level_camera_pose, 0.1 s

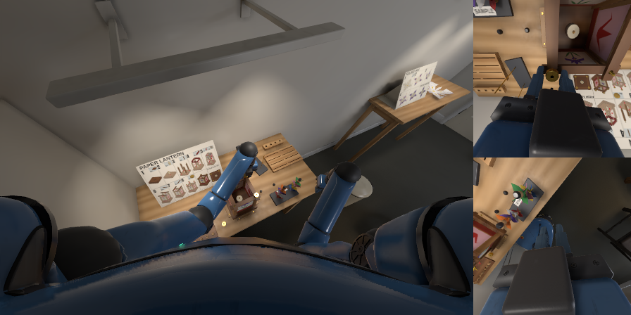R 393 708 269, 6 99 9, 98 -3 -22, 18. L 48 754 370, 0 100 0, -97 0 -24, 33. Base. Camera 965, 0 84 54, 100 0 0
R598677317506599509598497478018 L512688342500600500403500476033 B500500500

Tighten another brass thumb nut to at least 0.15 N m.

L512688342500600500423500437033
